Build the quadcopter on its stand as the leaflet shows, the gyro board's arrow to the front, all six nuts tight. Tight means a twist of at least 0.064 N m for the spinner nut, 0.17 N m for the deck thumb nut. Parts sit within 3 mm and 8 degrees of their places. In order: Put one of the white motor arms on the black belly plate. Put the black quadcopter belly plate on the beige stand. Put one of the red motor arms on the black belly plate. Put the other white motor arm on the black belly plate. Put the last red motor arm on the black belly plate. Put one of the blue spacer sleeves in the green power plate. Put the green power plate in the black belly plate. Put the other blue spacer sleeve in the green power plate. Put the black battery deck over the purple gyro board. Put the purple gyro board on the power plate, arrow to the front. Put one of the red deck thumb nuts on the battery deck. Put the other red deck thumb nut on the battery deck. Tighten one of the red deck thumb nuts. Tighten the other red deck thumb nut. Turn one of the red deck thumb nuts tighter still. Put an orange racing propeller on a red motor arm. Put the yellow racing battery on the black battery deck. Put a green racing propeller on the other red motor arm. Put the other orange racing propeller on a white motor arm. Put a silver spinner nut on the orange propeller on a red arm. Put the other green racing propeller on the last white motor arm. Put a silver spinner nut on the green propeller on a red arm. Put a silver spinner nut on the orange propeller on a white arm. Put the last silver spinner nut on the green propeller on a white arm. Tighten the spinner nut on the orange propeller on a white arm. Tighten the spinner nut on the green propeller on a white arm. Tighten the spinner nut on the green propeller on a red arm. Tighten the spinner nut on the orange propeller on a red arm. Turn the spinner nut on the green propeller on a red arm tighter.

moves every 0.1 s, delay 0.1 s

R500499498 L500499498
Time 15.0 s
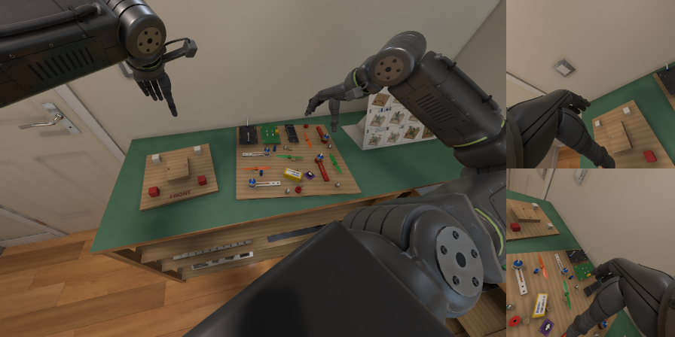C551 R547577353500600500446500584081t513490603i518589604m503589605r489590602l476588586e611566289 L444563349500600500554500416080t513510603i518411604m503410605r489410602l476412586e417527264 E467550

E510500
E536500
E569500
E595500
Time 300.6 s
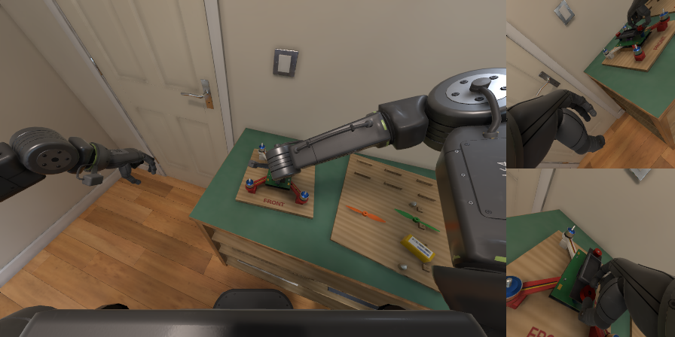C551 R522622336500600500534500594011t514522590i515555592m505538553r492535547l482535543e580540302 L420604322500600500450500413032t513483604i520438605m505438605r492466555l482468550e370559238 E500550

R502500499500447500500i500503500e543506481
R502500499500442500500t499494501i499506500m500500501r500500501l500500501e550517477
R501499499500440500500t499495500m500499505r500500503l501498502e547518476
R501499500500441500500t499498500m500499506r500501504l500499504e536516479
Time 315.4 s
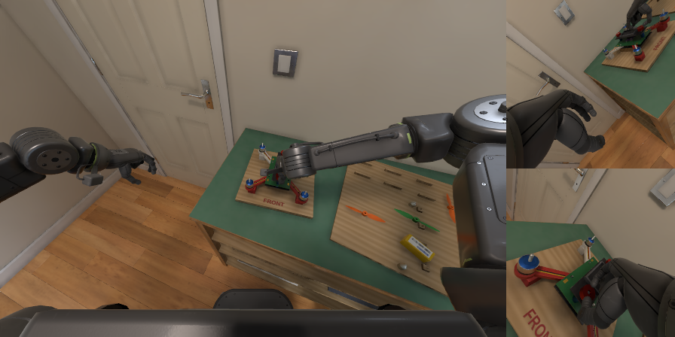C550 R522623336499600498528502596011t515523590i514555592m505538553r492535547l481535542e585545301 L420604322500600500450500413032t513483604i520438605m505438605r492466555l482468550e370559239 E500550

R501501499502519499500t499500500i501501500r500499501l500499501e471481508
R502501500501485499500t499499500i501502500
R502501500500457499500t499497500i500502500
R502500500500440499500i500503500e549511478
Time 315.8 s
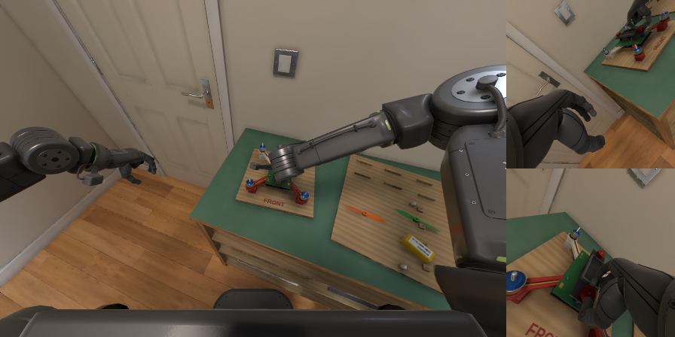C551 R522623336500600499518501598013t514522590i515557592m505538553r492535548l481534543e583540301 L420604322500600500450500413032t513483604i520438605m505438605r492466555l482468550e370559239 E500550

R502500500500434500500t499495500i499504500e551516475
R502499499500433500500t500497500m500499502r500500501l500500501e544517476
R501499499500434501500m500499505l500500502e529509482
R500498500501441502500r500499505l501499503
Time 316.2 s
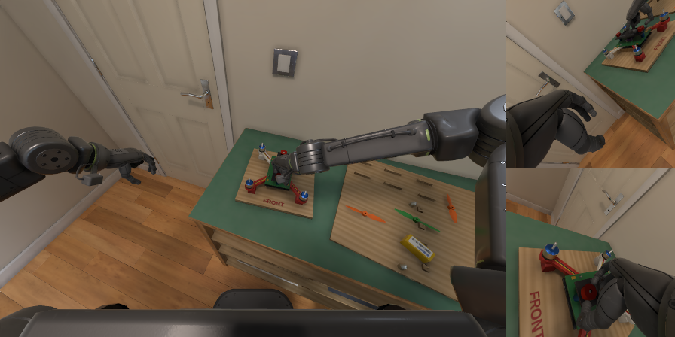C551 R522624335502600497442504582019t513518590i514561592m505537555r492534549l481534544e597544293 L420604322500600500450500413032t513483604i520438605m505438605r492466555l482468550e369559238 E500550

R500498502502450502500m500500505r500499504e503497497
R500497504502457502500t501500501m500500505l501498503e505513499
R500498503501456501500r500500502
R500498500500449502500l500499502
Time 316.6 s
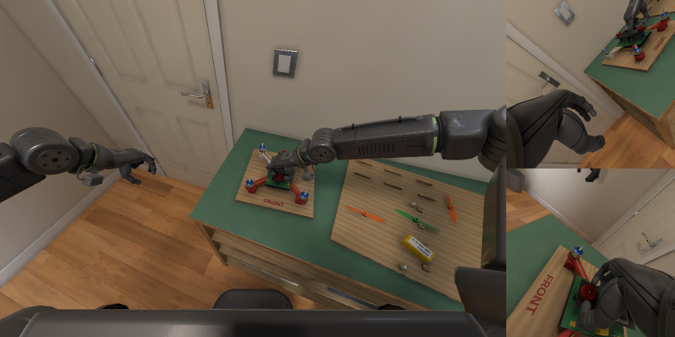C551 R522624336503600499407503538019t514517591i514561592m505537561r492533553l482532548e599547292 L420604322500600500450500413032t513483604i520438605m505438605r492466555l482468550e370559238 E500550

R500499498500442502500r500500502
R499499498499436502500l500500501e477533518
R498499498499433502500
R497498498499432502500r500500501l500501501e452509528
